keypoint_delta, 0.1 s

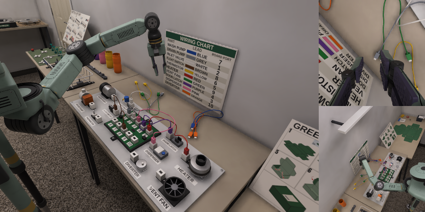R 18 398 913, 19 98 4, -98 19 0, 30. Base. Camera 1450, 2 57 82, 100 -3 0

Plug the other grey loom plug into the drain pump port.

R504510514496502500499498526
